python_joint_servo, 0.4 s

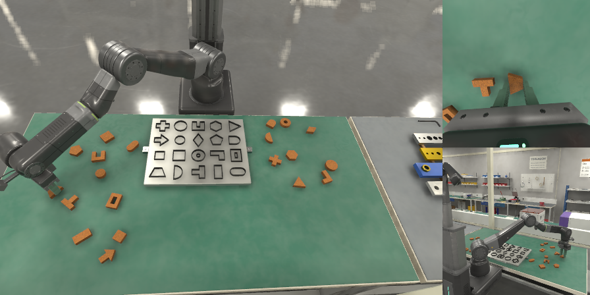R joints 41 70 31 0 79 -5, 568 -531 30, -1 0 -100, -58 -81 0, 29. Torso joints 421. Base. Camera 1004 -47 853, -59 9 -80, 6 100 7
arm.servo_j([0.717, 1.223, 0.545, -0.001, 1.377, -0.093])
arm.gripper.move(0.029)
torso.move(0.421)
base.move(0.000, 0.000, 0.000)

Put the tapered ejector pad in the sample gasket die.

arm.servo_j([0.663, 1.046, 0.801, 0.001, 1.296, 0.129])
arm.gripper.move(0.019)
